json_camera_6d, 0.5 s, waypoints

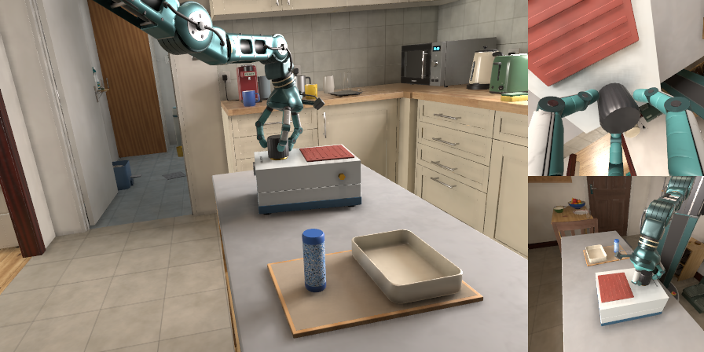R 38 -83 998, -15 98 11, -77 -4 -64, 59, tips 0 -38 151, 33 19 152, -33 19 152. Base. Camera 1178, -8 -95 -29
{"arm": {"position": [0.038, -0.083, 0.998], "rotation": [0.620, 0.184, -0.762, -0.770, -0.044, -0.637], "gripper": 0.059, "thumb": [0.000, -0.038, 0.151], "index": [0.033, 0.019, 0.152], "middle": [-0.033, 0.019, 0.152]}, "base": [0.000, 0.000, 0.000]}

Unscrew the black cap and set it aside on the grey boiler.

{"arm": {"position": [0.038, -0.077, 0.997], "rotation": [-0.141, 0.297, -0.945, -0.966, -0.249, 0.066], "gripper": 0.062, "thumb": [0.000, -0.040, 0.152], "index": [0.034, 0.020, 0.152], "middle": [-0.035, 0.020, 0.153]}, "base": [0.000, 0.000, 0.000]}
